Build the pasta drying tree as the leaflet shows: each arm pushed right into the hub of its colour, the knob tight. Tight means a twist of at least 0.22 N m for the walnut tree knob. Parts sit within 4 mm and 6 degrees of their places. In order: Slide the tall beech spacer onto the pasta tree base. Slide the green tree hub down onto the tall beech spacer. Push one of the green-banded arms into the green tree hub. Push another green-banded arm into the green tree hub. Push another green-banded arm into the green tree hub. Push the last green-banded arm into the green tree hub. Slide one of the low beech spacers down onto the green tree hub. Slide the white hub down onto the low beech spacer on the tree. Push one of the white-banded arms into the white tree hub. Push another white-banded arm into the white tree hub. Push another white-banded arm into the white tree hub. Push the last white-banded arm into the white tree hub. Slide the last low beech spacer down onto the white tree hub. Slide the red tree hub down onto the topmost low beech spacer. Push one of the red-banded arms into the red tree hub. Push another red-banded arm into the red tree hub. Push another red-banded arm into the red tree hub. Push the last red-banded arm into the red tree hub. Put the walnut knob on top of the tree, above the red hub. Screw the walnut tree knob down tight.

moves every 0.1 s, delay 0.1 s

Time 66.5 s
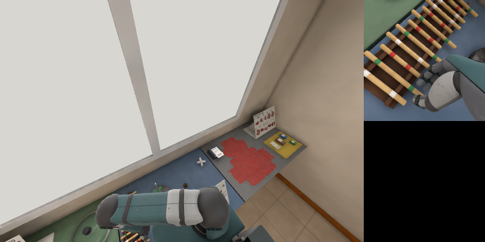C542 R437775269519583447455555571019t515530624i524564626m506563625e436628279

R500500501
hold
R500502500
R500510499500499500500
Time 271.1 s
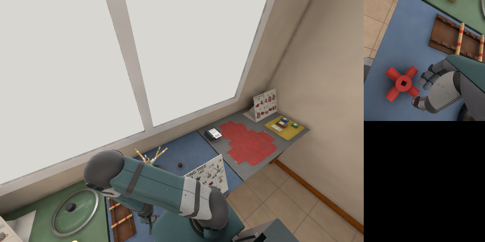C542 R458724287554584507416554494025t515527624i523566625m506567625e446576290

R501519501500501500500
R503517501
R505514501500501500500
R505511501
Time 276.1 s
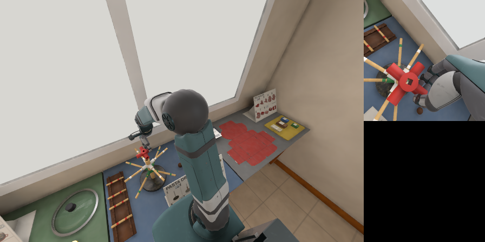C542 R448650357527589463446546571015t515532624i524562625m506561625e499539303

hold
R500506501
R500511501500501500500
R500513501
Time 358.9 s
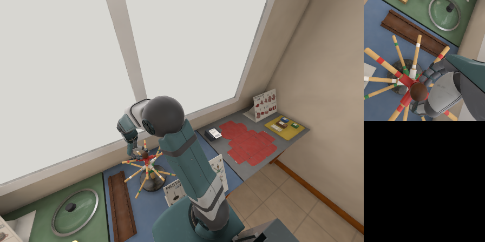C542 R441656352557580520425560473044t515517624i524576625m507576625e486545306

R506499495500443500500
R506500497500444500500
R506500498500446499500
R507500499500446499500
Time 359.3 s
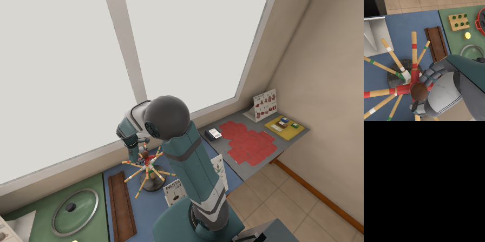C542 R441656351518580558476560424044t515517624i524576625m507576625e490541301

R507500500500447500500
R506500502500449500500
R505500502500458500500
R504500502500469499500t500505500i500495500m500495500
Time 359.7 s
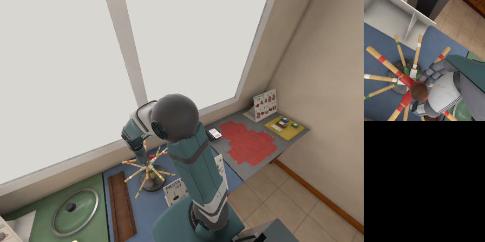C542 R442656351475580555533560427044t515517624i524576625m507576625e494539299

R502500501500483500500
R500500500500493500500i500495500m500495500
Rt500504500i500495500m500495500
Rm500495500
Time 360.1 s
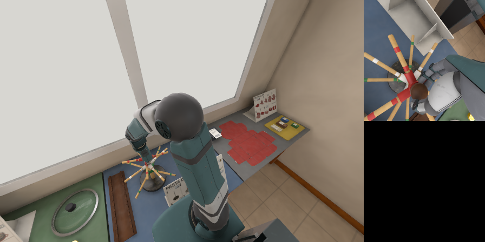C542 R443656351463580548548560437034t515522624i524571625m507571625e495539299

Rt500503500i500501500m499500500
Rt500501500i500498500m499498499
Rt501505499i499496499m500496498
Rt501509498i499493498m500494498
hold
R500500501500502500500
R499500500500509500500
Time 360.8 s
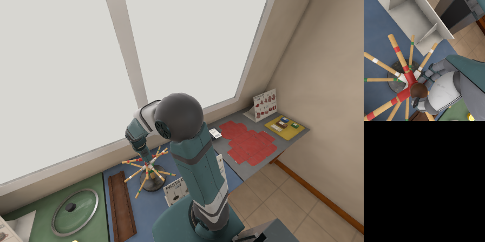C542 R443656351464580548548560436030t515525624i524570625m506570625e495539299

R498500499500519500500
R496500499500533500500
R494500499500545500500
R493500500500552500500
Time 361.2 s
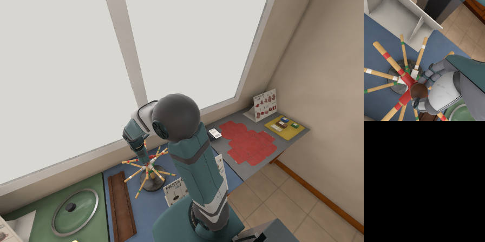C542 R442656351482580558524560424030t514525624i524570625m506570625e494539299

R493500501500554500500
R493500502500554500500
R493500504500555500500
R494500505500556500500
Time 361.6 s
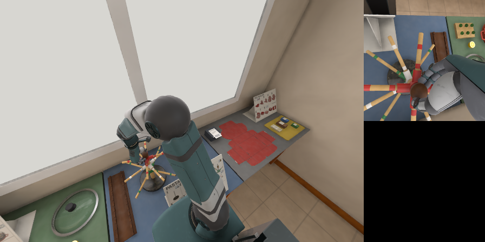C542 R441656351532580551458560432030t515525624i524570625m506570625e488543303

R495500506500557500500
R497500507500558500500
R498500508501559500500
R499500508501560500500
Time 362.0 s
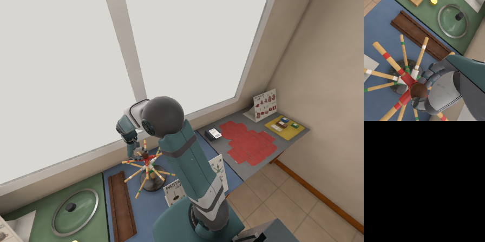C542 R441656352558580517424561477030t515525624i524570625m506570625e486545306

R501500508501560500500
R503500507501560500500
R504500507501560500500
R505500506500559500500
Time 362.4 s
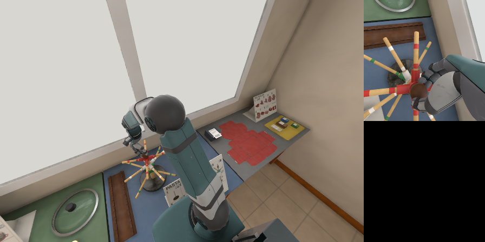C542 R441656353547580462438561550030t515524624i524569625m506569625e487546310

R507500504500559500500
R507500503501558500500
R508500501501558500500
R507499500500557500500
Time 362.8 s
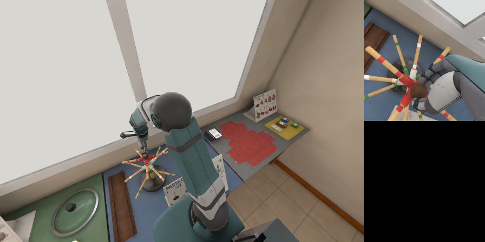C542 R442656354510580440487560579030t515524624i524569625m506569625e491544310

R507500498500557500500
R506500497500555500500
R506500496500554500500
R504500495500553500500
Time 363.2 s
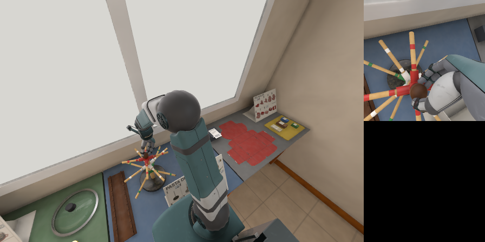C542 R443656354460580455553560559029t514524624i524568625m506569625e496541305

R503500494500552500500
R502500493499551500500
R500500493499551499500
R499500494499550500500
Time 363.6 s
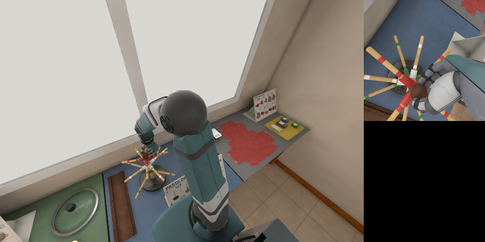C542 R443656352440580494580560508029t514525624i524568625m506569625e498539301

R498500494500548500500
R497500495500541500500
R497501497500531500500t501505499i499497500m500496499
R498501499500517500500t500502500i500499500m500499500
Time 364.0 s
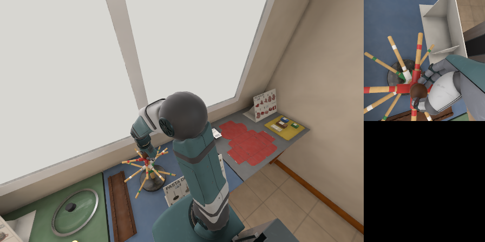C542 R443656352447580528570560462029t514525624i524569625m506569625e497538299

R498500500500506500500t500499500i500501500m500501500
Rt500497500i500503500m500503500
Rt500495500i500505500m500505500
Rt501494500i500506500m500506500
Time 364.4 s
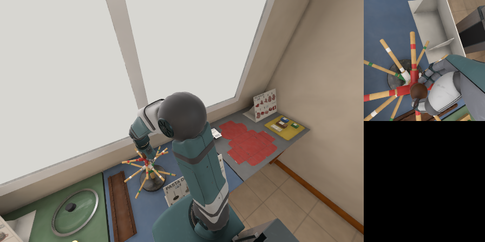C542 R443656352449580531568560459036t514522624i524572625m506573625e497538299

Ri500505500m500504500
Ri500502500
hold
hold
R501500501500491500500
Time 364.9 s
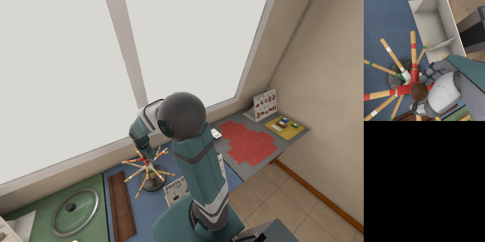C542 R443656352448580531568560459044t515518624i524576625m506577625e497538299

R502499502500481500500
R502499504500468500500
R501500506500457500500
R500500507500451500500
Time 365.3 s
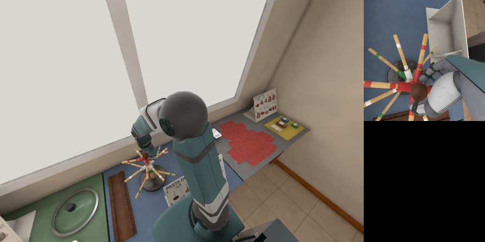C542 R443656352440580507579560490044t515518624i524576625m506577625e498538300

R499500507500450500500
R499500506500449500500
R498500505500449500500
R496500505500447500500
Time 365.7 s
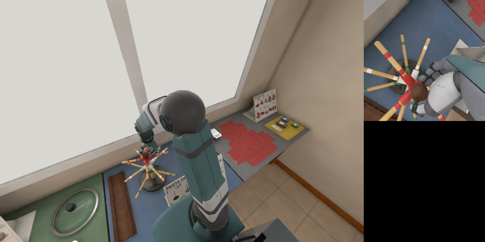C542 R443656353448580470570560539044t515518624i524576625m506577625e497539303

R495500504500447500500
R494500503500446500500
R493500502500445500500
R493500501500443501500
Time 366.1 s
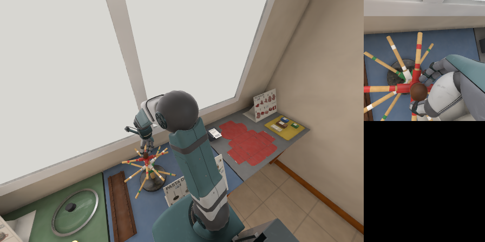C542 R442656354489580441515560578044t515518624i524576625m506577625e493543309

R493500499500443500500
R494499498500442500500
R494500496500441500500
R495500495500441501500
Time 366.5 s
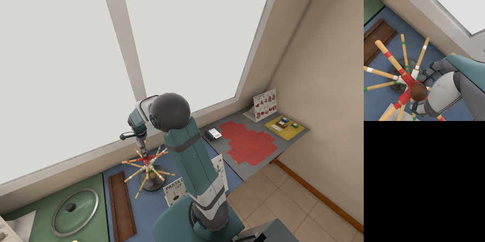C542 R441656354531580448459561568044t515518624i524576625m506577625e490545310

R496500494500441500500
R497500493500441500500
R499500493500440500500
R500500493500440500500
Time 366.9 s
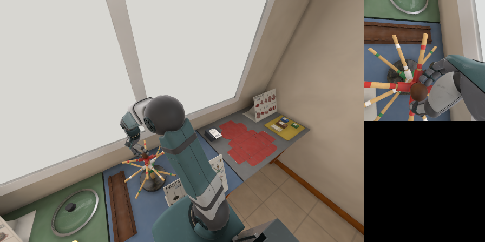C542 R441656352560580495420560506044t515518624i524576625m506577625e486546308

R502499493500441500500
R503500493500442500500
R504500494500443500500
R506500495500444500500
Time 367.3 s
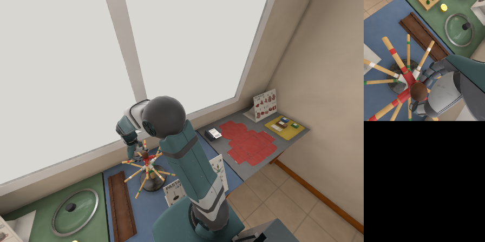C542 R441656352547580537437560451044t515518624i524576625m506577625e487544305

R507500497500444500500
R507500498500445499500
R506499499499446499500
R506500501500447499500
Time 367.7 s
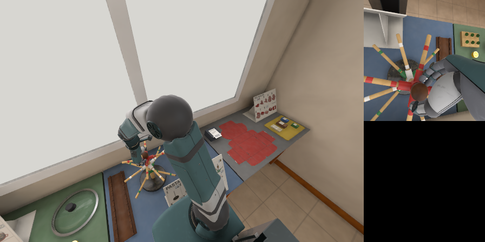C542 R442656351502580560498560420044t515518624i524576625m506577625e491540300

R506500502500449500500
R505501502500457500500
R504501501500468500500t500505500i500496500m500495500
R502501501500483500500
